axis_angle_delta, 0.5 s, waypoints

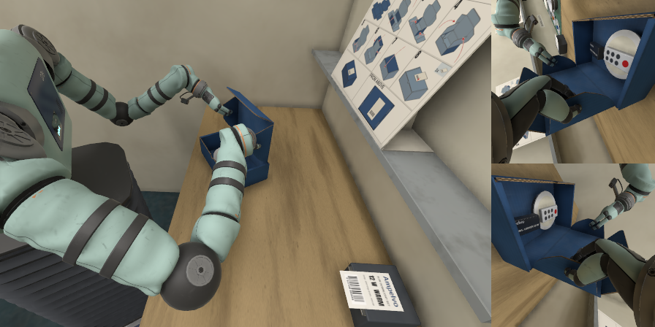R 554 -112 971, 78 -1 -62, 1 100 0, 0, tips 14 36 101, 17 47 103, 4 47 102. L 556 112 971, 78 -1 -62, 1 100 0, 0, tips 14 -36 101, 17 -46 103, 4 -47 102. Base. Camera 238 -569 1405, 37 63 -68, 87 -48 3

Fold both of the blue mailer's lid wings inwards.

right position: -0.9 0.0 -0.6; rotation: 0.01 -1.00 -0.06 5.4; thumb: 0.2 1.8 -0.7; index: -0.1 -1.3 -0.5; middle: 0.0 -0.6 -0.1
left position: -0.9 0.0 -0.6; rotation: -0.04 -1.00 0.07 5.3; thumb: 0.1 -1.7 -0.7; index: -0.1 1.5 -0.6; middle: 0.0 0.6 0.0
base: 0.0 0.0 0.0
